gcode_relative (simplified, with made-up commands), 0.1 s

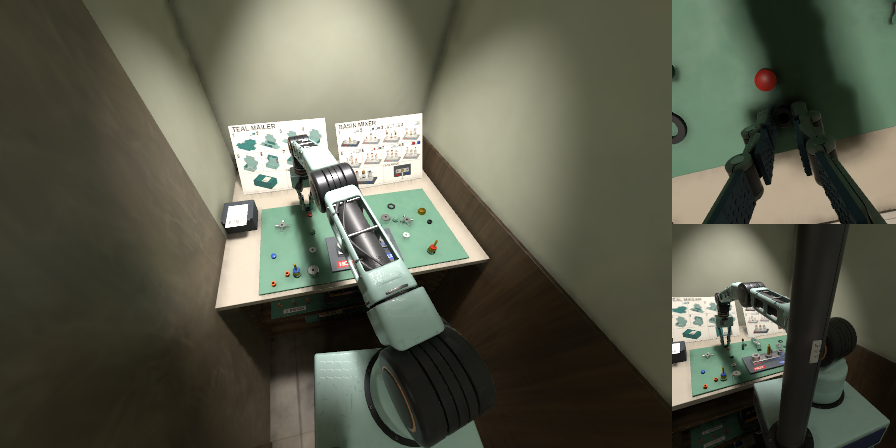R 702 200 37, 1 0 -100, -12 99 0, 18. Base. Camera -2 129 712, 66 -5 -75, -8 -100 0

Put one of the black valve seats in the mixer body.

G91 G1 X-1.9 Y-0.9 Z5.7 A0.0 B0.0 C0.0 S8.9
